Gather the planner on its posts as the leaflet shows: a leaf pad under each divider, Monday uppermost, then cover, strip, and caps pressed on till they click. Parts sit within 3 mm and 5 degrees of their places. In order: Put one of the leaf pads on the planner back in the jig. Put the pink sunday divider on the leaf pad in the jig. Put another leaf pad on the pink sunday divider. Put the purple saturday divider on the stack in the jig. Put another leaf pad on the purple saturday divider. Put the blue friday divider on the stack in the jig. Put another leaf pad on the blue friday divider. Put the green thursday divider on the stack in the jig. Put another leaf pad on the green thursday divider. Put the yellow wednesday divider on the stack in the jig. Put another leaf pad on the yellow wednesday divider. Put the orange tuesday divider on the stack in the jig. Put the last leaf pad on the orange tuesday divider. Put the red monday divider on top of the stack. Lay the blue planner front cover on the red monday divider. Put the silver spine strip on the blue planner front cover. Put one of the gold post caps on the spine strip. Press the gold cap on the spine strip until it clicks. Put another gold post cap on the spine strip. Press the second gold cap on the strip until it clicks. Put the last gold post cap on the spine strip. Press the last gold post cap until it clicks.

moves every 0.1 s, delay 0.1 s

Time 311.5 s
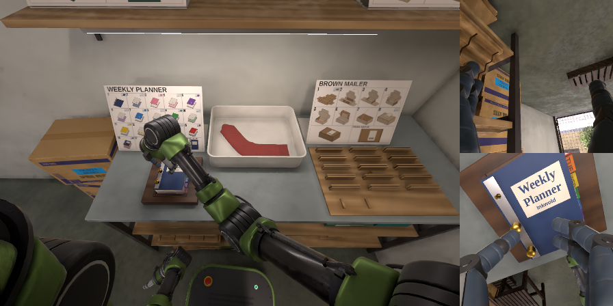C553 R444648344501600501594499465045t500468646i512530647m488530647e515630283 L418765269452587513448484416126t500575645i512426647m488426647e450654220 E506553

R571491499506504496500
R573493499506504496500
R573495499506504495500
R573496499506503495500
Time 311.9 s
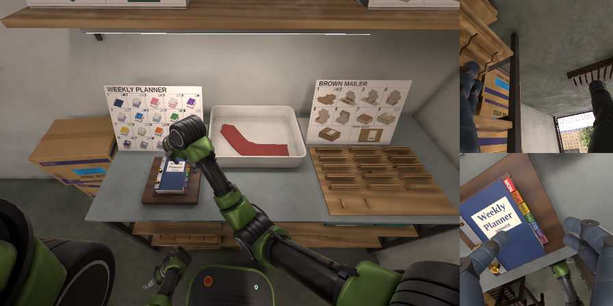C553 R466645345505600508592499460065t500458646i512541647m488541647e525639279 L418765269452587513448484416126t500575645i512426647m488426647e450654220 E506553

R573496499505503495500
R574497499505503495500
R574498499505504495500
R573499499505503495500
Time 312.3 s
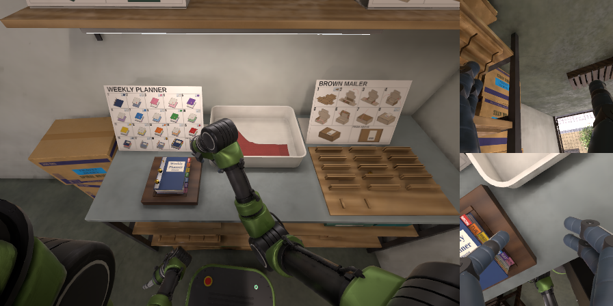C553 R490644345510598514590497457066t500458646i512541647m488541647e536645275 L418765269452587513448484416126t500575645i512426647m488426647e450654221 E506553

R573500499505503495500
R573500499505503495500
R573501499505503495500
R573502499504503495500
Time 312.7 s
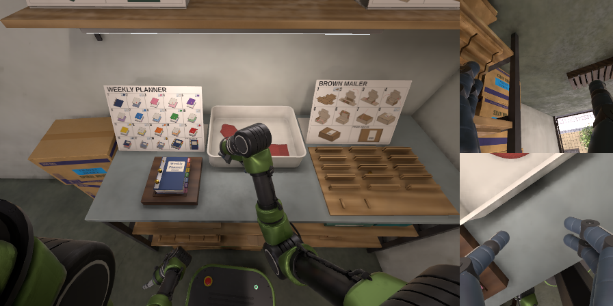C553 R515644345515597520588496453066t500458646i512541647m488541647e547650270 L418765269452587513448484416126t500575645i512426647m488426647e450654221 E506553

R572503499504503494500
R572504499503503494500
R572504499503502494500
R572503499503502494500
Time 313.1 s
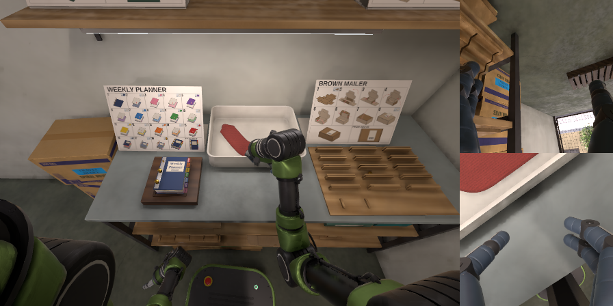C553 R539645346521595524586493450066t500458646i512541647m488541647e555653265 L418765269452587513448484416126t500575645i512426647m488426647e450654221 E506553

R572502499502502494500
R572502499502502494500
R572501499502502494500
R572501499502501494500
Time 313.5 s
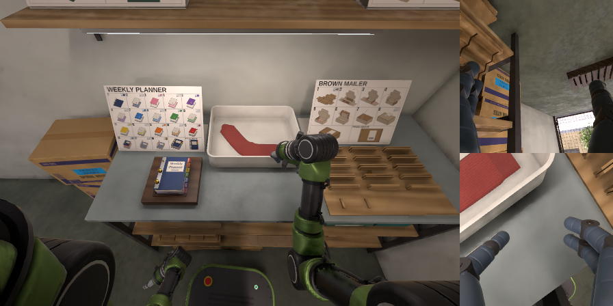C553 R564646346528593526585489448066t500458646i512541647m488541647e562654262 L417765269452587513448484416126t500575645i512426647m488426647e450654221 E506553

R572500499501501494500
R572499500500501494500
R572498500500501494500
R572498499500501494500
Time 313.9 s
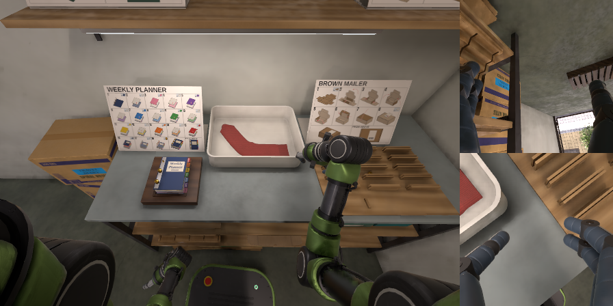C553 R588646346534590527583485447066t500458646i512541647m488541647e568653263 L417765269452587513448484416126t500575645i512426647m488426647e450654221 E506553

R572498499499501494500
R572498499498501494500
R572499499498500494500
R572501500497500494500
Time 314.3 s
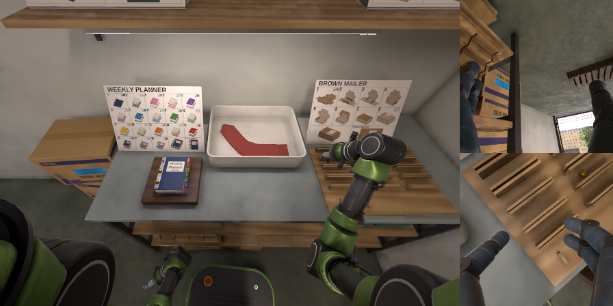C553 R612646347540588526582479447066t500458646i512541647m488541647e577651266 L417765269452587513448484416126t500575645i512426647m488426647e450654221 E506553

R571504500497499494500
R571507500497499495500
R570510499496499495500
R570513499496499496500
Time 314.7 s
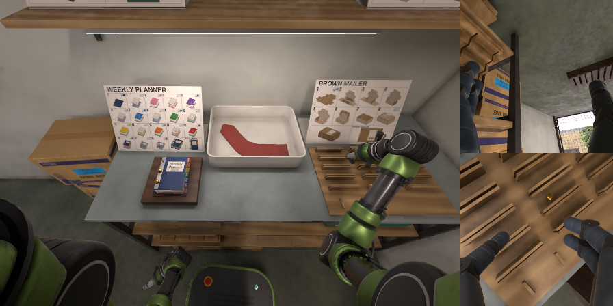C553 R637647347545587523581472448066t500458646i512541647m488541647e586647270 L417765269452587513448484416126t500575645i512426647m488426647e450654221 E506553

R568517499496499495500
R566521499495499496500
R558524499495499496500
R545527500496499496500
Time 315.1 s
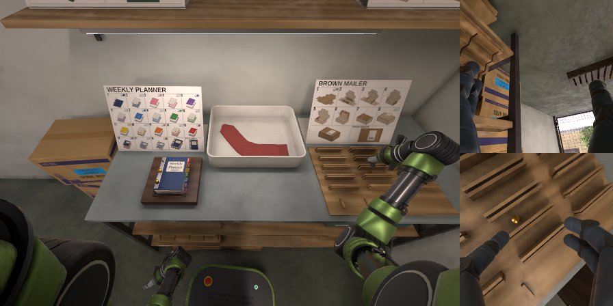C553 R660653347548586519580466451066t500458646i512541647m488541647e596642273 L417765269452587513448484416126t500575645i512426647m488426647e450654221 E506553

R529523499497499497500
R514515500
hold
hold
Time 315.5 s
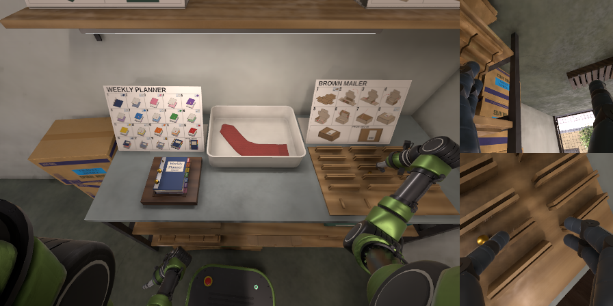C553 R673661347550585516580461453066t500458646i512541647m488541647e601639275 L417765269452587513448484416126t500575645i512426647m488426647e449654220 E506553

hold
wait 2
R498498499
R497498499
hold
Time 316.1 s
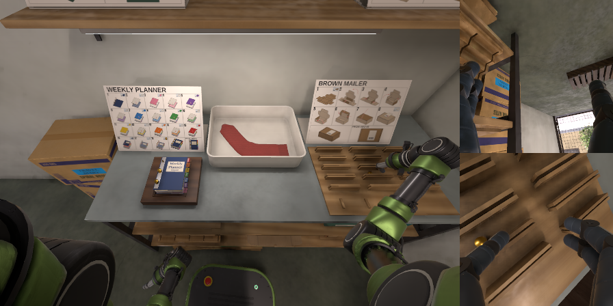C553 R673661347551585516579461453066t500458646i512541647m488541647e601639275 L417765269452587513448484416126t500575645i512426647m488426647e449654220 E506553

hold
hold
R499500505500501499500
R500502509501501499500
R500509509
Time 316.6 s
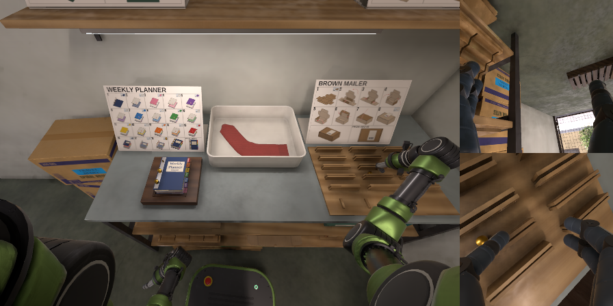C553 R673661348551585516579461453066t500458646i512541647m488541647e601639275 L417765269452587513448484416126t500575645i512426647m488426647e450654221 E506553

R499516504
R499519501
R498517499
R496511499
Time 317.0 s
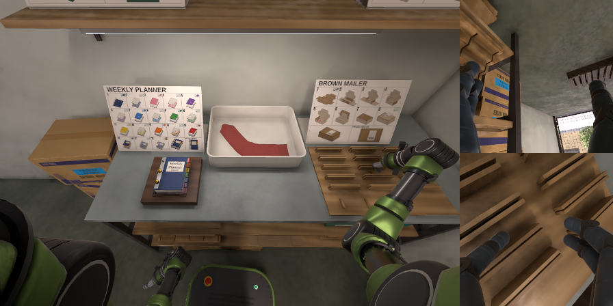C553 R673666350551584516579461452066t500458646i512541647m488541647e600640275 L417765269452587513448484416126t500575645i512426647m488426647e450654220 E506553

R493505499
R489500499
R486499499
R483499498
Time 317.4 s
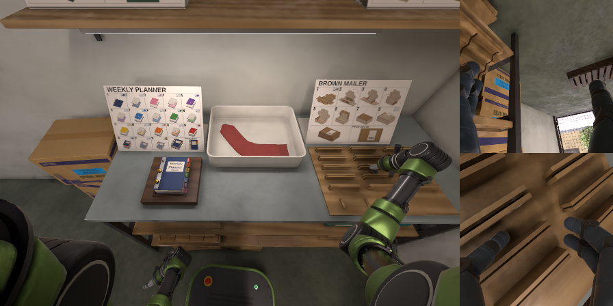C553 R671669350552584516579461452066t500458646i512541647m488541647e599641274 L417765269452587513448484416126t500575645i512426647m488426647e449654221 E506553

R481499498
R480498498
R478499498
R478499499
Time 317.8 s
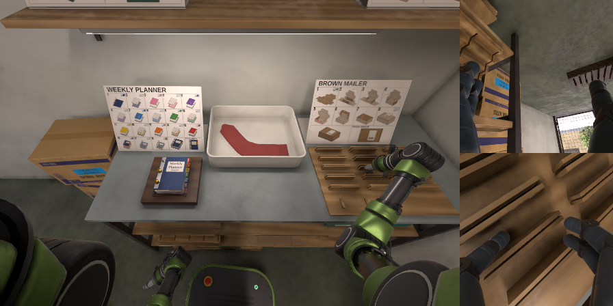C553 R665669350552584516579461452066t500458646i512541647m488541647e595643272 L417765269452587513448484416126t500575645i512426647m488426647e450654221 E506553

R478499499
R480499499
R482499499
R485499499
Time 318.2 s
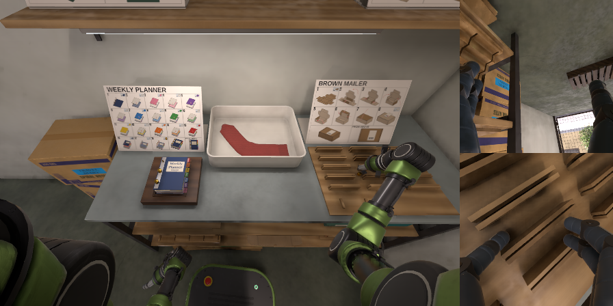C553 R658669349552584516579461452066t500458646i512541647m488541647e591646271 L417765269452587513448484416126t500575645i512426647m488426647e450654221 E506553

R488499499
R494498500
R499495499
R502485499
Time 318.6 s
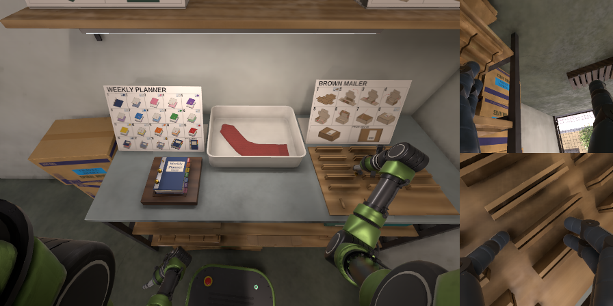C553 R654668349552584516579461452066t500458646i512541647m488541647e589647270 L417765269452587513448484416126t500575645i512426647m488426647e450654221 E506553

R501476498
R500475494
R499482489
R500491489
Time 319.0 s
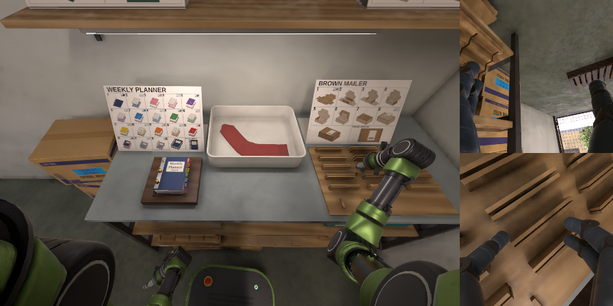C553 R655663349552584516579461452066t500458646i512541647m488541647e590646271 L417765269452587513448484416126t500575645i512426647m488426647e450654221 E506553

hold
hold
hold
hold
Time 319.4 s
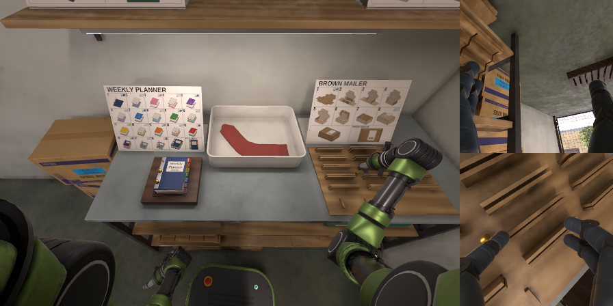C553 R655661346552584516579461452066t500458646i512541647m488541647e590646270 L417765269452587513448484416126t500575645i512426647m488426647e450654221 E506553

hold
R496498501500506503500t500504500i500496500m500496500
R494498503501512507500t500512500i500488500m500488500
R492497505502517510500t500512500i500488500m500488500
R492498506502519511500t500512500i500488500m500488500
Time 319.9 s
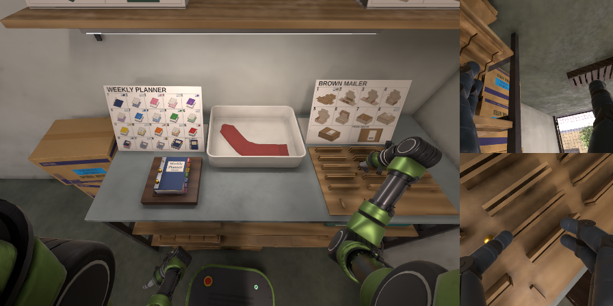C553 R654660347549586512576465446052t500465646i512534647m488534647e591646271 L417765269452587513448484416126t500575645i512426647m488426647e450654221 E506553

R491497506503519511500t500503499i500498499m500497499
R491497506503520512500t500511497i500492498m500491498
R491498505503520512500t500502500i500498500m500498500
R491498505502520512500t500509498i500493499m500493499
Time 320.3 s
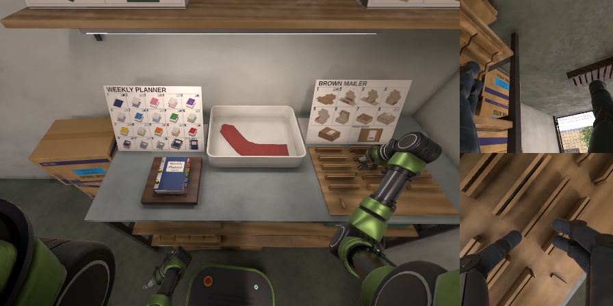C553 R651660349539592505566476429032t500476644i512525645m488525646e592644274 L417765269452587513448484416126t500575645i512426647m488426647e450654220 E506553

R491499505503519511500t500499501i500499501m500499501
R492501505503519511500t500505499i500497499m500496499
R492504505503520512500t500511497i500492498m500491498
R492505505502520512500t500498501i500500501m500501501
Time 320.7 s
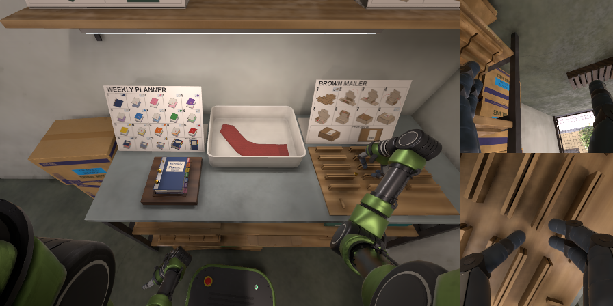C553 R648661351526596500551486415024t500480644i512522645m488521646e593643275 L417765269452587513448484416126t500575645i512426647m488426647e450654220 E506553

R492506505502520512500
R491506505503520511500
R492506505503519511500t500496501
R492506504503518511500i500501500m500501500
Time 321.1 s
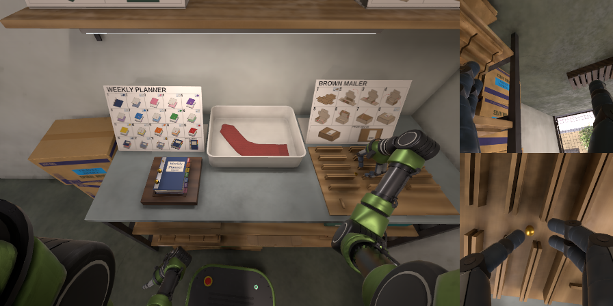C553 R645663353512599498531494405028t500477645i512522647m488522647e594642276 L417765269452587513448484416126t500575645i512426647m488426647e450654220 E506553

R493505504502516510500
R494504503502514508500
hold
hold
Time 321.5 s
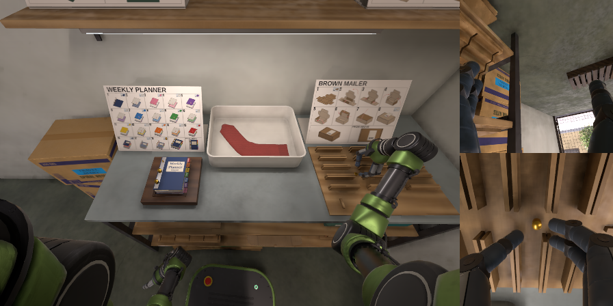C553 R643665354501600499513499401030t500476645i512523647m488523647e594642276 L417765269452587513448484416126t500575645i512426647m488426647e450654220 E506553

hold
hold
R499499500500497500500t500504500i500496500m500495500
R498500500501495500500t500505500i500495500
R499505500501495500500t500505500i500495500m500495500
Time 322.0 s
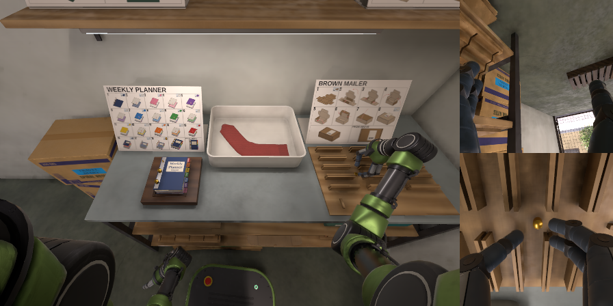C553 R643665354500600500512500401028t500477646i512522647m488522647e594642276 L417765269452587513448484416126t500575645i512426647m488426647e450654220 E506553

R499512499t500505500i500495500m500494500
R499519499t500505500i500495500m500494500
R499521499t500505500i500495500m500494500
R499517499t500505500i500495500m500494500
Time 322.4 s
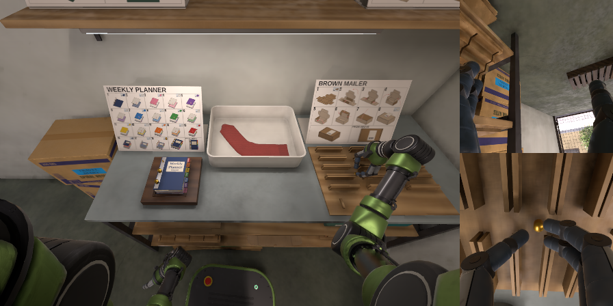C553 R642669355500600500516500401015t500483645i512516647m488515647e594643275 L417765269452587513448484416126t500575645i512426647m488426647e450654220 E506553

R499510499t500505500i500495500m500494500
Rt500505500i500495500m500494500
R499499499t500502499i500499499m500498499
R500490499t500505497i500497498m500496497
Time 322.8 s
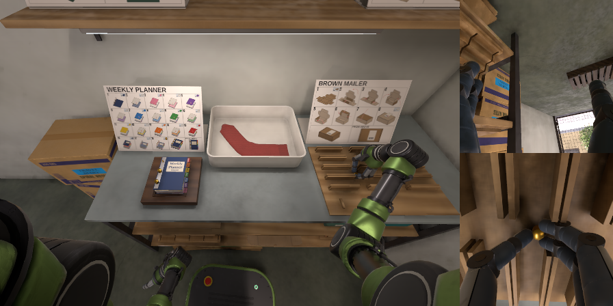C553 R642673355500600500516500401005t500488646i512511647m488510648e593644274 L417765269452587513448484416126t500575645i512426647m488426647e450654221 E506553

R498480499t500508496i500494497m500494497
R490469500500498500500t500509496i500493497m500493497
R478464500500496500500t500508497
R460466501500493500500
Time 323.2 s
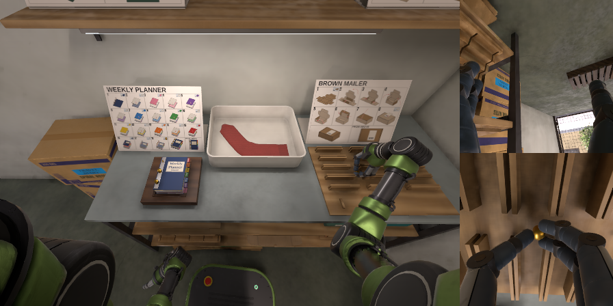C553 R642668354500600500516500401004t500489645i512511646m488509646e593643274 L417765269452587513448484416126t500575645i512426647m488426647e449654220 E506553

R446472501499491500500t500507497
R435478501499490500500
R431482501499489500500
R429484501500489500500
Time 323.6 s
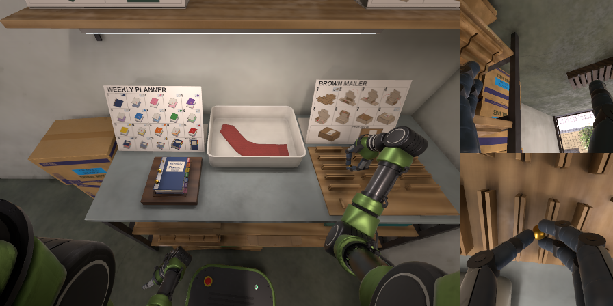C553 R626658355500600500526500403003t500489645i512511646m488509646e588644276 L417765269452587513448484416126t500575645i512426647m488426647e450654221 E506553

R429486501500490500500
R429488500500490500500
R429489500500490500500
R429492499499490500500
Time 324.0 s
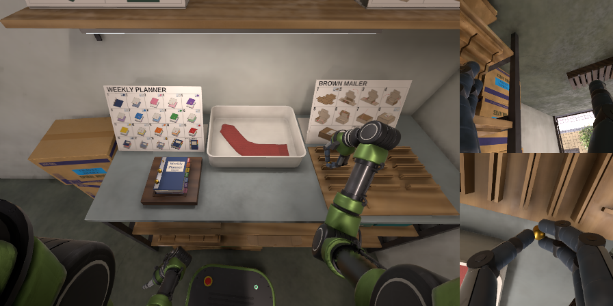C553 R603654355501600500537500407003t500489644i512511646m488509646e579647275 L417765269452587513448484416126t500575645i512426647m488426647e450654220 E506553

R429493500500491500500
R428496499500491500500
R428498499500492500500
R428499500500492500500
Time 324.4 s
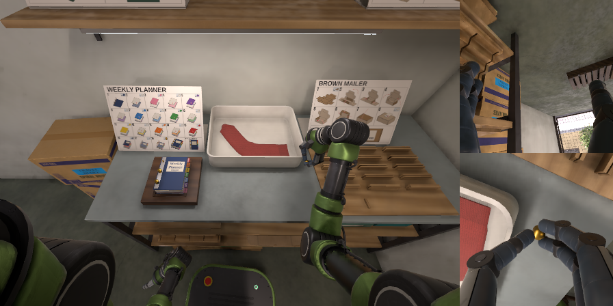C553 R579651355502600500547499412003t500489644i512511646m488509646e570649274 L417765269452587513448484416126t500575645i512426647m488426647e450654220 E506553

R429500501501493499500
R429499501501493499500
R429498502501493499500
R429497502501493499500
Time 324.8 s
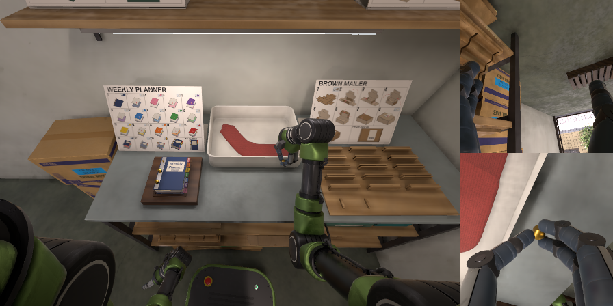C553 R555651356503600501554499416003t500489644i512511646m488509646e562650274 L417765269452587513448484416126t500575645i512426647m488426647e450654221 E506553

R429496503502494499500
R428496503502495499500
R428496503502495499500
R428496503503495499500
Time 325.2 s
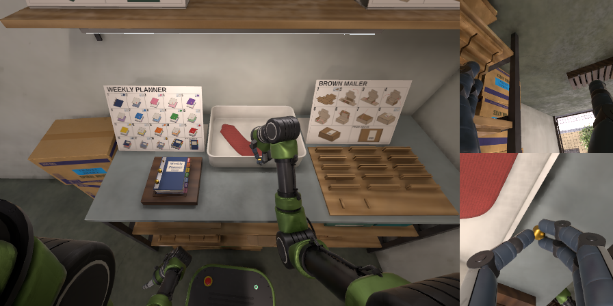C553 R531650357505600502560499420003t500489644i512511646m488509646e553648276 L418765269452587513448484416126t500575645i512426647m488426647e450654220 E506553

R429496503503495499500
R429497502503496499500
R429497501502496499500
R429498501502495499500
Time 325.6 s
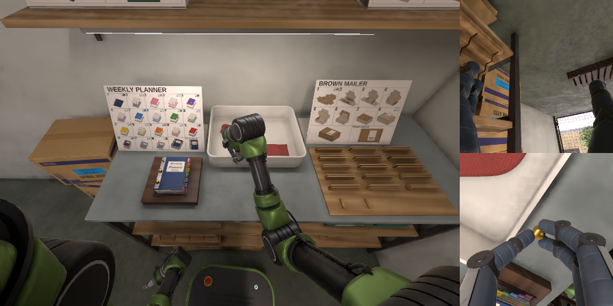C553 R507649358507600505565500424003t500489644i512511646m488509646e543645279 L418765269452587513448484416126t500575645i512426647m488426647e450654220 E506553

R429498501501494499500
R429498501501493500500
R430498500500492500500
R430497500499490501500
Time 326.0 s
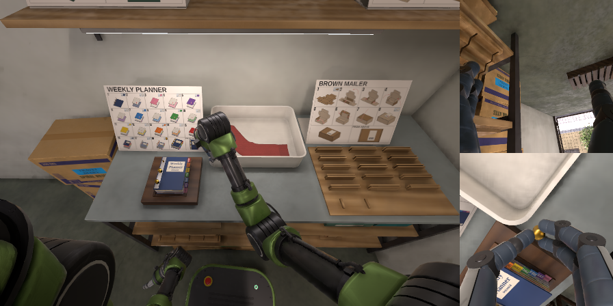C553 R483649359508599507569499428003t500489644i512511646m488509646e531640282 L418765269452587513448484416126t500575645i512426647m488426647e450654220 E506553

R430497500498489501500
R430498500497487502500
R430499500496486502500
R434501500495484503500
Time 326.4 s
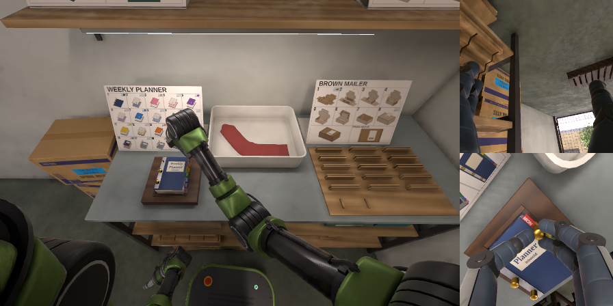C553 R459649359507600505578498437003t500489644i512511646m488509646e519631286 L418765269452587513448484416126t500575645i512426647m488426647e450654220 E506553

R440502500495483503500
R455505500495484503500
R470507500496486503500
R486506500
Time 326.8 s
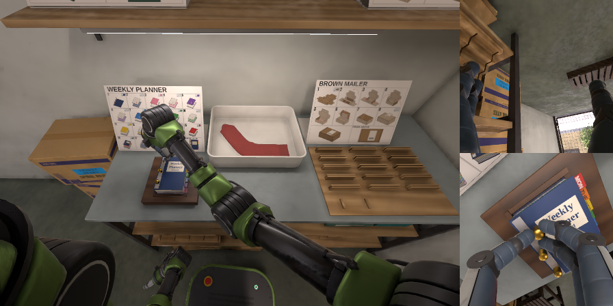C553 R438650359505600500588495453003t500489644i512511646m488509646e509618291 L418765269452587513448484416126t500575645i512426647m488426647e450654220 E506553

R495503500499495502500
hold
Rt500506498i500492497m500493497
hold
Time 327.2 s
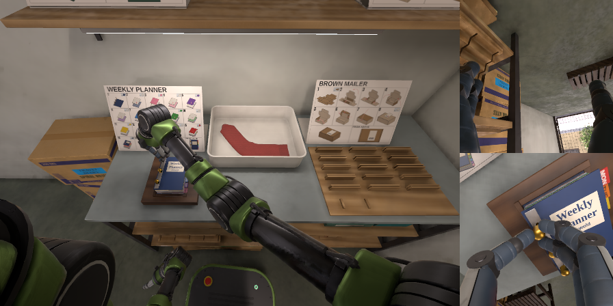C553 R434651359504600498592496460003t500489644i512511646m488509646e507615293 L418765269452587513448484416126t500575645i512426647m488426647e450654220 E506553

hold
hold
hold
R503499499
hold
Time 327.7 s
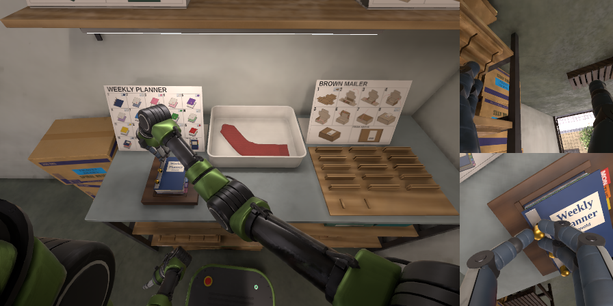C553 R434651359503600498592496460003t500489645i512511646m488508646e507615293 L418765269452587513448484416126t500575645i512426647m488426647e450654220 E506553

R503499499
hold
hold
hold
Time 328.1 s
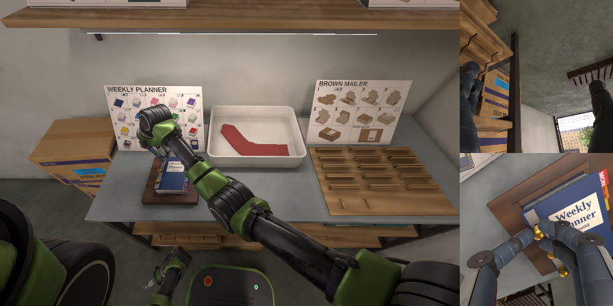C553 R435651359503600498592496460003t500489645i512511646m488508646e507615293 L418765269452587513448484416126t500575645i512426647m488426647e450654220 E506553

R500501498
R499503497501501500500
R499506497
R500508498
R500506499
